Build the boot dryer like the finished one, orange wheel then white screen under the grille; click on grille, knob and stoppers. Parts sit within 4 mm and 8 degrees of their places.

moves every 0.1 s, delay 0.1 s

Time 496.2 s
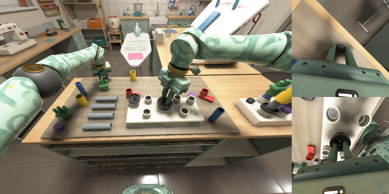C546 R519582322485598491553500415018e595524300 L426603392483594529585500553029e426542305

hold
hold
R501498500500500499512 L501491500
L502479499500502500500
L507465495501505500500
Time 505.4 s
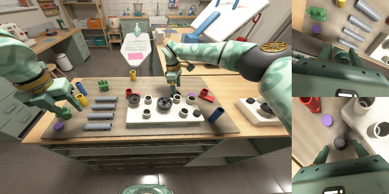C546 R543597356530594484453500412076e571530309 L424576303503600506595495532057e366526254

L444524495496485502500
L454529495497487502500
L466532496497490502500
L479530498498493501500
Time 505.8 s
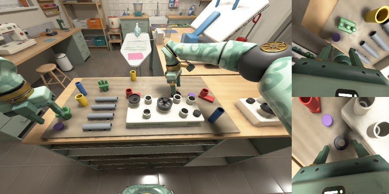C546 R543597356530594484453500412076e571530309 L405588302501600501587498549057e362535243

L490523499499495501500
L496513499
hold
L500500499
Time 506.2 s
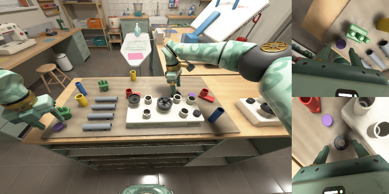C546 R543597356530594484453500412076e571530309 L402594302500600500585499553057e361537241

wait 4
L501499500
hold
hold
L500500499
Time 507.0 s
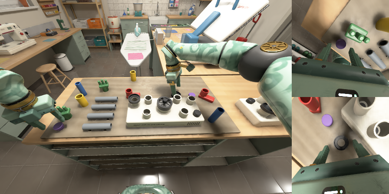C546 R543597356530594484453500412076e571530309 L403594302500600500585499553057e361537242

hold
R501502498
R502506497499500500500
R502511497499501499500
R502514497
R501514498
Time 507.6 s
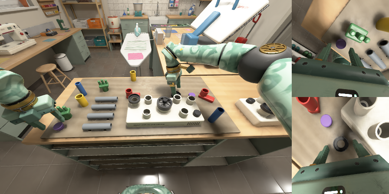C546 R544599355531594483453500412076e572532309 L403594302500600500585499553057e361537241

R500511499
R500507500
hold
hold
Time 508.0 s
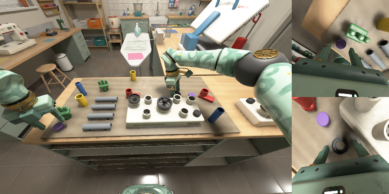C546 R544604355531594483453500412076e572535309 L403594302500600500585499553057e361537241

R500499499500500500476
hold
hold
hold
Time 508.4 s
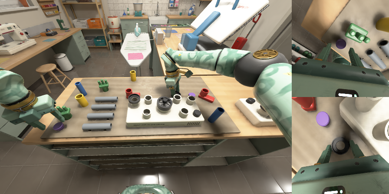C546 R544604354531594483453500412054e571535309 L403594302500600500585499553057e361537241

hold
R500500500500500500496
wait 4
R500491499
R500480499
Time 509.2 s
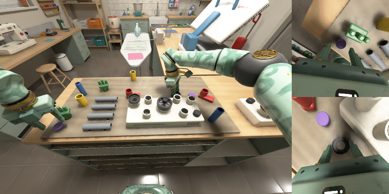C546 R544604354531593483453500412054e571534309 L403594302500600500585499553057e361537241

R501468498
R502460496
R504453492500499501500
R506450485
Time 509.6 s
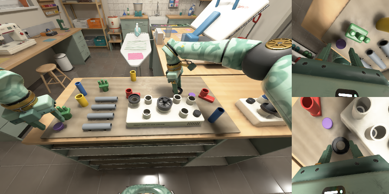C546 R545590354531594484453500412054e574524307 L403594302500600500585499553057e361537241

R511458472
R515470460
R517487456
R515499460
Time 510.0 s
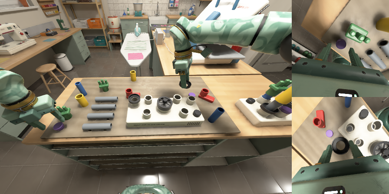C546 R549575342530594485454500411054e587514300 L403594302500600500585499553057e361537242

R511508471
R507510481
R503508490
hold
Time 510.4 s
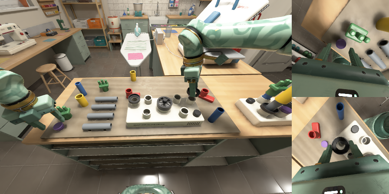C546 R553578331530594484453500412054e595516297 L403594302500600500585499553057e361537241

hold
R500500500
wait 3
R500500499
hold
R501500500
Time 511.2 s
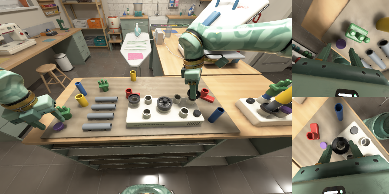C546 R553578331530594484453500412054e595516297 L403594302500600500585499553057e361537241

hold
hold
R500504499 L500507501
R500509498 L500515502
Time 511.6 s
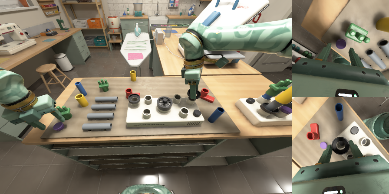C546 R554579331530594484453500412054e595516297 L403595302500600500585499553057e361537242

R500511498 L500517501
R500509499 L501514500500500500468
R500507499 L501507499
R500506499 L500502499
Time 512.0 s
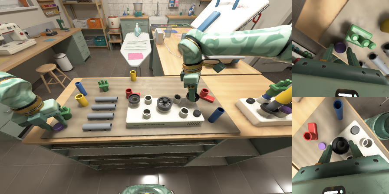C546 R553583330530594484453500412054e595519298 L403601302500600500585500553035e361538243

R500504500
hold
hold
R500501500500500500500
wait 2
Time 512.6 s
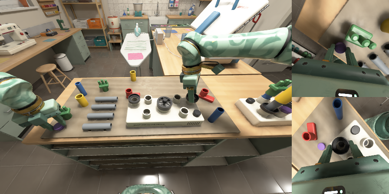C546 R553584330531594484453500412054e595519298 L403601302500600500585500553035e361538243

R500501500500500500514 L500491500
L501480500499499500500
L506467502499497500500
Re500500501 L513459504500496500500e504483511
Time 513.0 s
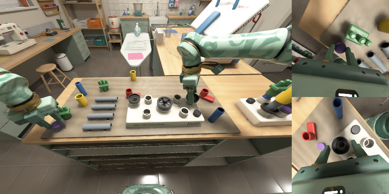C546 R554584330531594484453500412068e595519298 L404593303500600500584500554035e362536243

R501498500 L526457507500495500500e508477521
R501497500 L539460511500493500500e513473533
R501491500 L549469514500492500500e520474543
R502483503500500500488 L554476516500492500500
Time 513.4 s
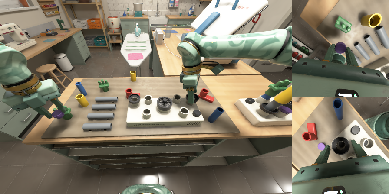C546 R554583330531594484453500412068e595519298 L418578307500600500579500562035e367526256

R509481515 L557484516500491499500
R517486530 L559489516500491499500
R524500541 L560494517501491499500
R525514544501500501500 L560497518501490499500
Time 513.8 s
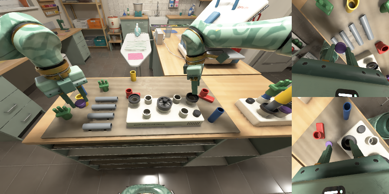C546 R560578341530594483453500412056e593516298 L442572314499600499570501571035e381519276

R519528534 L561499517500490499500
R512536520 L560500517500491499500
R505534509 L560501517501491499500
R502525503 L560502517501491499500
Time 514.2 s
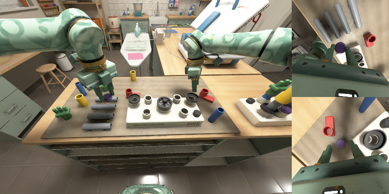C546 R565591351530594483453499412056e590524302 L467572320500600499560501580035e400517292

R500513501 L560502517501491499500
L559503516501492500500
R500501499 L554504515501494500500
L546505513501495499500
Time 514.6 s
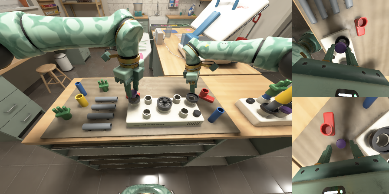C546 R566594351530594484453500412056e590526302 L490573327499600499550502586035e423517301

L535507511501496499500
L524508508
L512506504501499499500
hold
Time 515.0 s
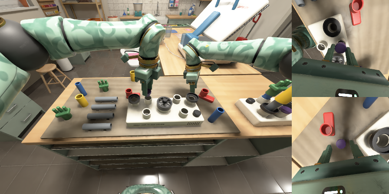C546 R566594351530594484453500412056e590526302 L501576330500600499547501588035e434519303

hold
hold
R500504499 L501505499
R500509498499501499500 L501510499
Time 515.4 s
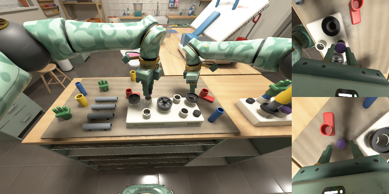C546 R566595351530594484453500412056e590527302 L502577330500600499547500588035e434520303

R500513498 L501512499
R500513499 L500510500
R500511499 L500510499
R500508499500500500469 L500510499
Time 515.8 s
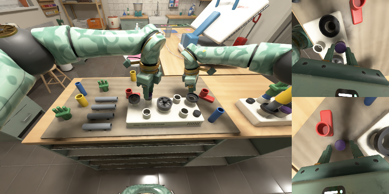C546 R566600351531594483452500412056e590530303 L502581330500600499547500588035e434523304

L500511499
R500501500 L500510500
L500512499
L500515499
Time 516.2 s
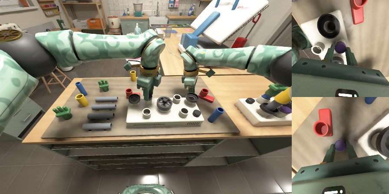C546 R566601351531594483452500412035e589530304 L502583331501600500547500588035e434524305

L500515499
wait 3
R500500501
R500500502
hold
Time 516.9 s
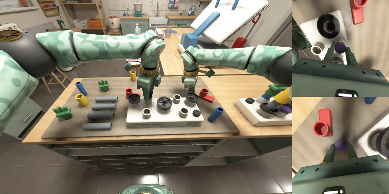C546 R566601351531594483452500412035e589531304 L502583331501600501547499589035e434524305

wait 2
L500509499
L500503499
L500500499
L500498499
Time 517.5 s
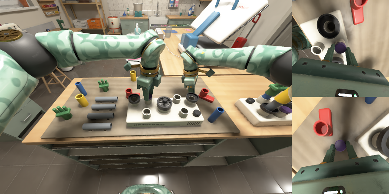C546 R566601351531594483452499412035e589530304 L502583330500600500547500588035e434524304

hold
L500497499
hold
hold
L500497499499500500512
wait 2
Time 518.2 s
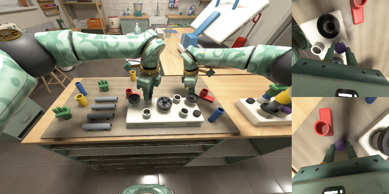C546 R566601351531594483452499412035e589530303 L502583330501600500547500588047e434524304

hold
hold
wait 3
R500494500 L498495500
R500485499500499500500 L496487500
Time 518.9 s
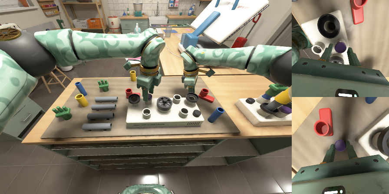C546 R566601351531594483452500412035e589530303 L502583330500600499547501588047e434523304

R499471498500498500500 L487483503500497500503
R497458497500496500500 L472486506500495500500
R490451493500493500500 L457491510500492500500
R481448487500491500500 L447494513500489500500
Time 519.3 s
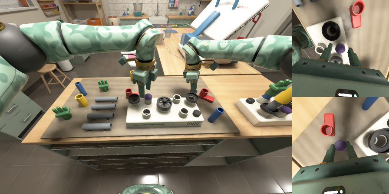C546 R565588351531594484456500410035e589520301 L494577332501600499543500591050e425520302

R470456479500490500500 L443497514500487500500
R459471471500490500500 L441499514500486501500
R454487468500490500500 L441501514500485501500
R456498470499492500500 L441501514500484501500
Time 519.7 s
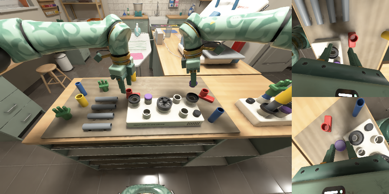C546 R551573342533594490470500405035e586511299 L470576338501600499525500597050e408520297

R464505475499494500500 L442502514500484501500
R474510482500496500500 L442502515500484500500
R485510490500498501500 L442502514500484501500
L442502514501485501500
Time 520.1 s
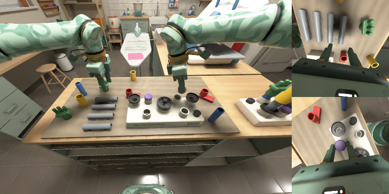C546 R538575333534594493478501403035e581512301 L446577345501600499502501600050e396521290

L442503514501486501500
L442503514500486501500
R500500499 L446503513500488501500
L452503512500490501500
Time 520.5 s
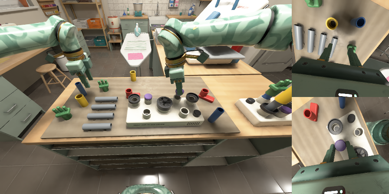C546 R537576332533594492478500403035e581512301 L422578351500600500481500598050e389523286

L461503509500493501500
L471502507500495500500
L482501504501497500500
L492500502
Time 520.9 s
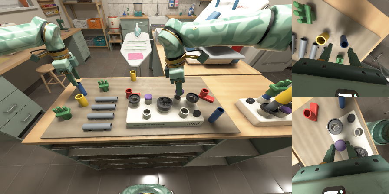C546 R537576332533594492478500403035e581512301 L407579355501600499472501596050e387524285

hold
hold
hold
hold
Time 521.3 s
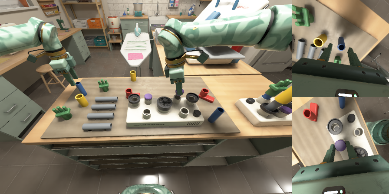C546 R537576332533594492478500403035e581512301 L406579355500600500471500596050e387524285

R500499499
R500499498
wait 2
R500499499
hold
R500500499 L500500500
R500505500 L501506501
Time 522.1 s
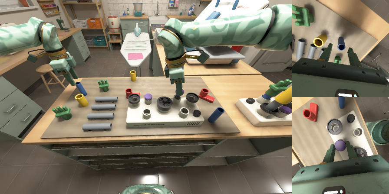C546 R537576332533594492478500403035e581512301 L406579355500600500471500596050e387524285

R500509501 L502513503
R500510502 L502519504
R500510501 L502521502
R500509500 L501518500
